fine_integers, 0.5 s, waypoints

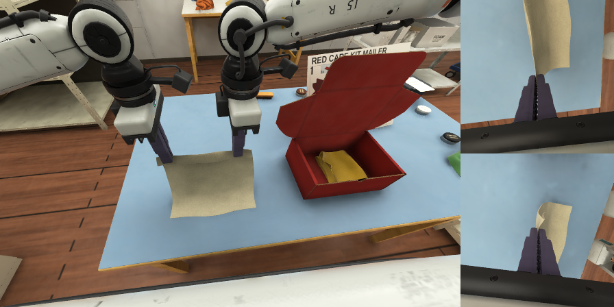R 413 -53 158, 0 0 -100, -100 -4 0, 3. L 410 124 159, 0 0 -100, -100 -4 0, 3. Base. Head -6 52. Camera 145 -8 488, 62 -6 -78, -10 -100 0
41341,-5268,15773,22596,-21811,-59,265,40965,12361,15877,22583,-21778,-12,286,0,0,0,-986,9021

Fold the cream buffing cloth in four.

44936,-5071,12983,22616,-21837,-34,481,44579,12490,13048,22602,-21772,29,535,-5,0,2,-980,9019
